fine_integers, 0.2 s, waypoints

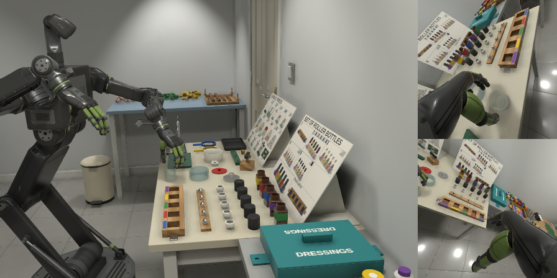R 364 -426 313, -1 0 -100, 100 0 -1, 96, tips 15 -12 123, 21 106 124, 4 106 125, -13 107 122, -28 104 102. L 511 -53 76, -1 0 -100, -87 50 1, 66, tips 15 -6 124, 24 -87 125, 6 -88 125, -10 -40 66, -21 -39 59. Base. Camera 949 -1476 597, -18 94 -28, 98 18 -3
36383,-42558,31283,-22169,-22152,42,9600,1497,-1205,12306,2110,10565,12424,396,10633,12532,-1253,10669,12163,-2814,10436,10222,51149,-5302,7612,15691,-27085,-81,6583,1505,-645,12439,2353,-8702,12518,579,-8753,12536,-979,-4017,6632,-2094,-3880,5940,0,0,0

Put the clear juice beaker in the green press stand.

36388,-42635,31253,-22167,-22151,52,9600,1492,-1200,12307,2112,10562,12425,393,10631,12533,-1256,10666,12164,-2816,10434,10224,50895,-5969,5192,15690,-27084,-108,6633,1514,-584,12438,2351,-8718,12518,581,-8738,12534,-983,-4023,6650,-2132,-3872,5987,15,-2,2
